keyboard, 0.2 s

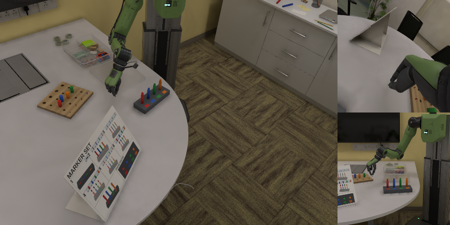R -205 1110 1246, -1 100 0, -53 0 -85, 0, tips 15 37 124, 16 52 126, 6 45 63, -10 43 56. Base. Camera 1247, 6 70 71, 100 -8 0

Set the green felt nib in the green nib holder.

> d55 r6 w10 k1 q12
